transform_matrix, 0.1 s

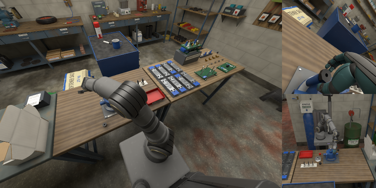R 526 184 130, -2 2 -100, 93 -37 -2, 38, tips 13 13 104, 20 65 105, 6 64 105. Base. Camera 7 125 659, 56 -28 -78, -45 -89 0
matrix: 0.370 0.929 -0.019 0.526 0.929 -0.369 0.019 0.184 0.011 -0.025 -1.000 0.130; gripper: 0.038; thumb: 0.013 0.013 0.104; index: 0.020 0.065 0.105; middle: 0.006 0.064 0.105
base: 0.000 0.000 0.000

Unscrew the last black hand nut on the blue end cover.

matrix: 0.836 0.549 0.006 0.527 0.549 -0.836 0.004 0.184 0.007 0.000 -1.000 0.132; gripper: 0.031; thumb: 0.013 0.018 0.104; index: 0.020 0.061 0.105; middle: 0.006 0.060 0.105
